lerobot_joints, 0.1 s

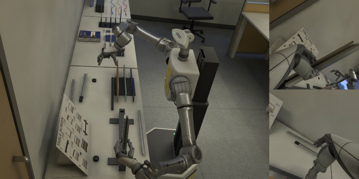R joints 88 53 -55 113 -110 97 -106, 556 -83 284, 0 0 -100, 100 0 0, 104, tips 9 -10 133, 26 112 135, 7 113 135, -11 44 71. L joints -15 55 50 86 144 -84 29, 389 592 243, 7 -99 13, -100 -7 2, 22, tips 15 -31 134, 26 -69 136, 7 -70 135, -11 -46 60. Torso joints 607. Base. Camera 401 1528 1317, -3 -79 -61, -100 -4 9
{"right_j1.pos": 88.3, "right_j2.pos": 53.5, "right_j3.pos": -54.7, "right_j4.pos": 112.8, "right_j5.pos": -110.4, "right_j6.pos": 96.7, "right_j7.pos": -106.0, "right_grip.pos": 100, "right_thumb_x.pos": 8.7, "right_thumb_y.pos": -10.1, "right_thumb_z.pos": 133.0, "right_index_x.pos": 25.8, "right_index_y.pos": 112.2, "right_index_z.pos": 135.0, "right_middle_x.pos": 6.5, "right_middle_y.pos": 112.7, "right_middle_z.pos": 135.4, "right_ring_x.pos": -11.2, "right_ring_y.pos": 43.8, "right_ring_z.pos": 71.1, "left_j1.pos": -15.4, "left_j2.pos": 54.6, "left_j3.pos": 49.7, "left_j4.pos": 86.2, "left_j5.pos": 144.0, "left_j6.pos": -83.9, "left_j7.pos": 28.8, "left_grip.pos": 21, "left_thumb_x.pos": 15.4, "left_thumb_y.pos": -31.3, "left_thumb_z.pos": 134.2, "left_index_x.pos": 25.7, "left_index_y.pos": -69.2, "left_index_z.pos": 135.5, "left_middle_x.pos": 7.3, "left_middle_y.pos": -69.7, "left_middle_z.pos": 135.1, "left_ring_x.pos": -11.2, "left_ring_y.pos": -46.4, "left_ring_z.pos": 60.4, "t1.pos": 606.6, "forward.pos": 0.0, "left.pos": 0.0, "turn_left.pos": 0.0}

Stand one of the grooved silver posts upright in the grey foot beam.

{"right_j1.pos": 88.3, "right_j2.pos": 53.5, "right_j3.pos": -54.7, "right_j4.pos": 112.8, "right_j5.pos": -110.4, "right_j6.pos": 96.7, "right_j7.pos": -106.0, "right_grip.pos": 100, "right_thumb_x.pos": 8.8, "right_thumb_y.pos": -9.9, "right_thumb_z.pos": 133.1, "right_index_x.pos": 25.9, "right_index_y.pos": 112.2, "right_index_z.pos": 134.9, "right_middle_x.pos": 6.5, "right_middle_y.pos": 112.7, "right_middle_z.pos": 135.4, "right_ring_x.pos": -11.1, "right_ring_y.pos": 43.8, "right_ring_z.pos": 71.0, "left_j1.pos": -15.3, "left_j2.pos": 54.3, "left_j3.pos": 49.5, "left_j4.pos": 86.1, "left_j5.pos": 143.8, "left_j6.pos": -84.1, "left_j7.pos": 28.5, "left_grip.pos": 7, "left_thumb_x.pos": 18.4, "left_thumb_y.pos": -62.3, "left_thumb_z.pos": 122.2, "left_index_x.pos": 24.1, "left_index_y.pos": -53.5, "left_index_z.pos": 129.9, "left_middle_x.pos": 5.8, "left_middle_y.pos": -54.5, "left_middle_z.pos": 129.0, "left_ring_x.pos": -11.2, "left_ring_y.pos": -45.9, "left_ring_z.pos": 60.4, "t1.pos": 606.7, "forward.pos": 0.0, "left.pos": 0.0, "turn_left.pos": 0.0}
